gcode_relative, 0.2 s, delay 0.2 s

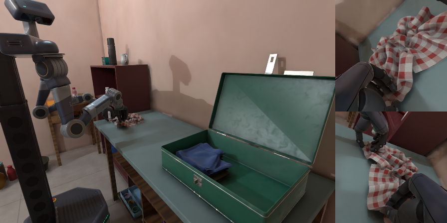R 421 -63 58, 1 2 -100, 56 82 2, 0, tips 14 45 122, 17 57 126, 3 53 124, -13 48 122, -28 50 109. L 407 145 14, 9 -1 -100, -99 13 -10, 20, tips 16 -33 122, 21 -67 124, 4 -69 124, -13 -69 121, -28 -71 110. Base. Camera 42 -1211 450, 54 79 -28, 82 -57 -3

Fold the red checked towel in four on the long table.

T2 G91 G1 X1.1 Y0.3 Z0.3 A-0.2 B-0.4 C0.0 S0.0
T2 M100 (thumb) -0.9 3.0 1.6
T2 M100 (middle) 0.0 1.7 0.0
T2 M100 (ring) 0.0 3.0 0.0
T2 M100 (little) -0.1 2.9 -0.5
